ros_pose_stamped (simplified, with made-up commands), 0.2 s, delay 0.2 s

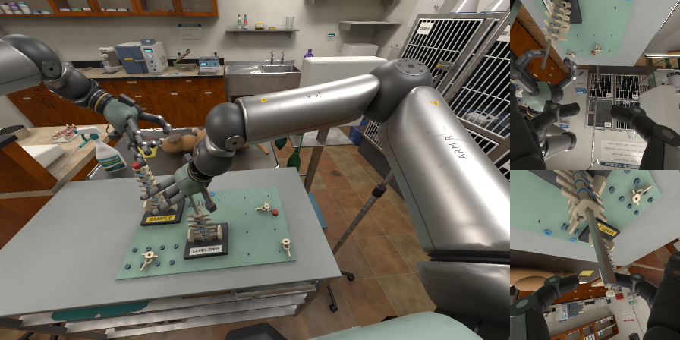R 509 129 253, 42 48 -77, -59 79 17, 40, tips 0 -30 129, 23 100 132, 0 29 130, -23 103 129. L 612 166 369, -15 -76 -64, 98 -19 0, 39, tips 0 29 128, 23 -102 129, 0 -27 130, -23 -103 129. Base. Camera 137 -13 635, 73 -14 -67, -18 -98 0
right_pose: {position: {x: 0.5091, y: 0.1291, z: 0.2532}, orientation: {x: -0.272, y: 0.901, z: 0.179, w: 0.286}}
right_gripper: {position: 0.0404}
right_thumb: {thumb_x: 0.0000, thumb_y: -0.0296, thumb_z: 0.1287}
right_index: {index_x: 0.0230, index_y: 0.1000, index_z: 0.1316}
right_middle: {middle_x: 0.0000, middle_y: 0.0285, middle_z: 0.1303}
right_ring: {ring_x: -0.0230, ring_y: 0.1027, ring_z: 0.1289}
left_pose: {position: {x: 0.6123, y: 0.1665, z: 0.3693}, orientation: {x: 0.697, y: 0.577, z: -0.330, w: 0.269}}
left_gripper: {position: 0.0386}
left_thumb: {thumb_x: 0.0000, thumb_y: 0.0291, thumb_z: 0.1284}
left_index: {index_x: 0.0230, index_y: -0.1023, index_z: 0.1291}
left_middle: {middle_x: 0.0000, middle_y: -0.0272, middle_z: 0.1305}
left_ring: {ring_x: -0.0230, ring_y: -0.1031, ring_z: 0.1286}
base: {forward: 0.0000, left: 0.0000, turn_left: 0.000}

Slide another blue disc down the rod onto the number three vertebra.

right_pose: {position: {x: 0.5997, y: 0.1570, z: 0.2127}, orientation: {x: -0.438, y: 0.837, z: 0.195, w: 0.263}}
right_gripper: {position: 0.0274}
right_thumb: {thumb_x: 0.0000, thumb_y: -0.0260, thumb_z: 0.1281}
right_index: {index_x: 0.0230, index_y: 0.1014, index_z: 0.1302}
right_middle: {middle_x: 0.0000, middle_y: 0.0222, middle_z: 0.1292}
right_ring: {ring_x: -0.0230, ring_y: 0.1018, ring_z: 0.1295}
left_pose: {position: {x: 0.6135, y: 0.1666, z: 0.3686}, orientation: {x: 0.697, y: 0.577, z: -0.330, w: 0.269}}
left_gripper: {position: 0.0387}
left_thumb: {thumb_x: 0.0000, thumb_y: 0.0290, thumb_z: 0.1285}
left_index: {index_x: 0.0230, index_y: -0.1024, index_z: 0.1291}
left_middle: {middle_x: 0.0000, middle_y: -0.0274, middle_z: 0.1304}
left_ring: {ring_x: -0.0230, ring_y: -0.1036, ring_z: 0.1289}
base: {forward: 0.0001, left: 0.0000, turn_left: 0.000}
